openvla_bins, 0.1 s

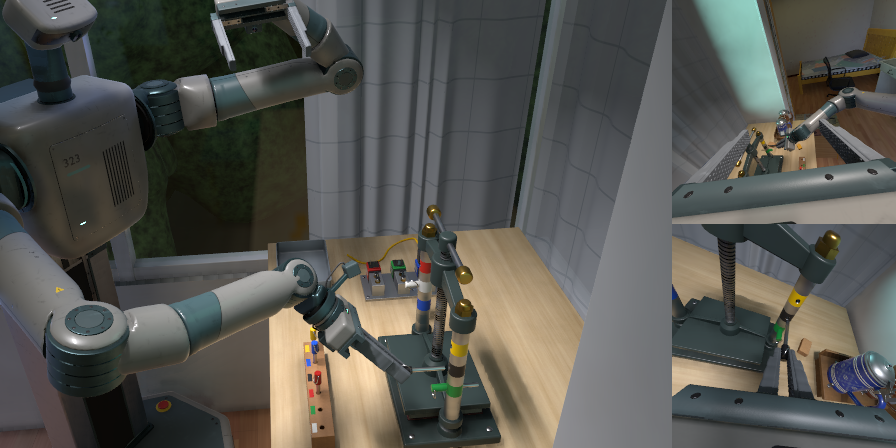R 114 263 1094, 73 63 25, 9 28 -96, 12. L -120 -306 1109, 32 78 -54, -95 24 -21, 128. Camera 1756, -1 -86 -52

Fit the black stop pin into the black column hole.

131 128 128 128 128 128 0 128 128 128 128 128 128 255
